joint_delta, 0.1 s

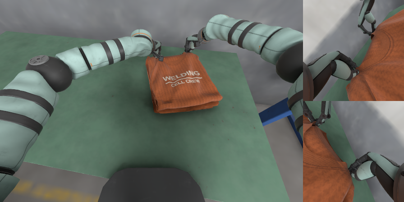R joints 99 46 -94 49 121 -43 8, 751 -200 75, 4 2 -100, 91 41 4, 0, tips 12 40 101, 18 44 105, 4 45 104. L joints 93 29 -74 67 60 -53 65, 708 -29 81, 24 -10 -97, -89 37 -26, 0, tips 14 -36 102, 18 -46 105, 3 -45 104. Torso joints 170. Base. Head 0 45. Camera 189 -1 470, 53 0 -85, 0 -100 0

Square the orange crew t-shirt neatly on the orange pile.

R504500503495502493501500t502508497i499492496m500497499 L514490502476544480484500t501490496i499510496m500503499 B500500500 E500500
